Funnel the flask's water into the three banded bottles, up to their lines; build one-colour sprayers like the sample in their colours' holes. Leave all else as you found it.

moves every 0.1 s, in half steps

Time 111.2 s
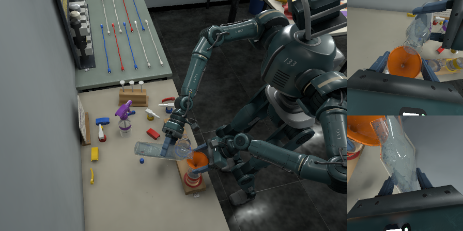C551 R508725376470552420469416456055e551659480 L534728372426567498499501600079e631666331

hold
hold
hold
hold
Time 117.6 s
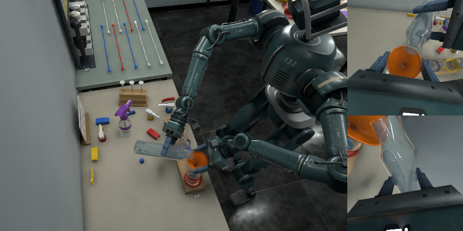C551 R508724376468552421473415455055e551658480 L534728372426567498499501600079e631665331

R502504499498500494500
hold
hold
hold
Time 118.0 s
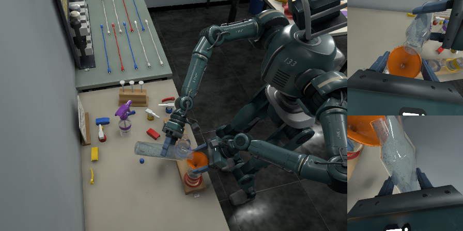C551 R508725376470552420470415456055e551659480 L534728372426567498499501600079e631665331

hold
hold
hold
hold
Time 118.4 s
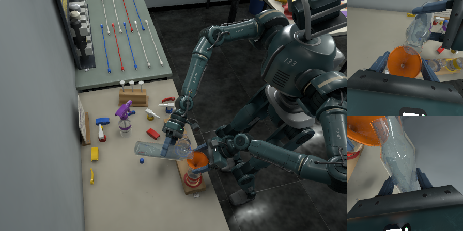C551 R508725376470552420470415456055e551659480 L534728372426567498499501600079e631665331

hold
hold
hold
hold
